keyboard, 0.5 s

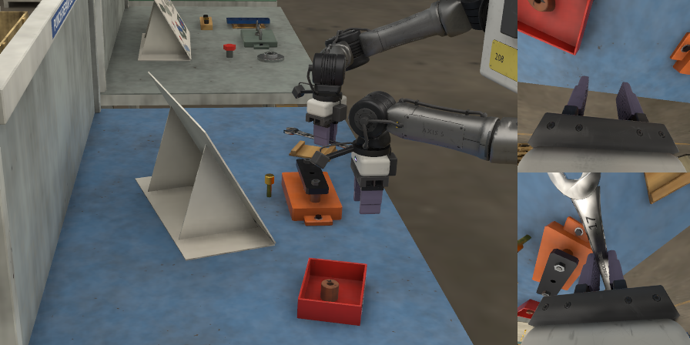R 173 685 1816, 0 100 -1, 64 1 77, 17. L 219 647 1387, 0 100 0, -8 0 100, 46. Base. Camera 787, 1 39 92, 100 -2 0

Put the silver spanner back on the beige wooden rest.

R> a2 f4 w118 q13 x16
